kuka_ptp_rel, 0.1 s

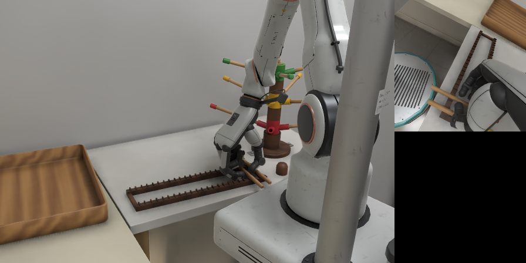R joints 30 28 121 10 58 -135, 398 -144 14, -25 -20 -95, 25 93 -26, 5, tips 24 47 155, 26 86 156, 9 62 105, -14 57 94, -30 55 85. Torso joints 539. Base. Camera -327 658 617, 70 -59 -40, -64 -77 2

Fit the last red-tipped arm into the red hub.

GRIP(3.6)
SET_thumb({thumb_x -0.1, thumb_y 2.7, thumb_z 0.0})
SET_index({index_x 0.0, index_y -2.3, index_z 0.1})
